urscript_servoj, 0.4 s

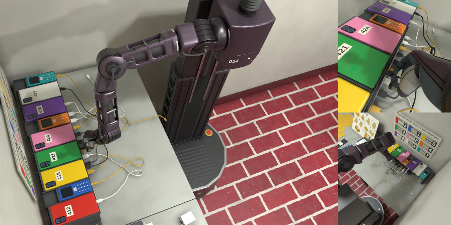R joints -16 84 -44 84 61 -55 -155, 155 -593 92, 27 -40 -88, -96 -8 -26, 0, tips 13 33 90, 16 45 92, 5 37 54, -8 35 48, -18 34 43. Torso joints 839. Base. Camera 826 -643 1450, -47 27 -84, 31 94 12
servoj([-0.2745, 1.4681, -0.7721, 1.4680, 1.0618, -0.9602, -2.7132])
rq_move(255)
set_thumb([0.013, 0.033, 0.090])
set_index([0.016, 0.045, 0.092])
set_middle([0.005, 0.037, 0.054])
set_ring([-0.008, 0.035, 0.048])
set_little([-0.018, 0.034, 0.043])
set_torso([0.839])
set_base([0.000, 0.000, 0.0000])

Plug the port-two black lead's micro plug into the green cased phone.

servoj([-0.2812, 1.4782, -0.7761, 1.4910, 1.0504, -0.9608, -2.6874])
rq_move(231)
set_thumb([0.015, 0.025, 0.091])
set_index([0.015, 0.054, 0.092])
set_middle([0.005, 0.037, 0.061])
set_ring([-0.008, 0.034, 0.054])
set_little([-0.018, 0.033, 0.050])
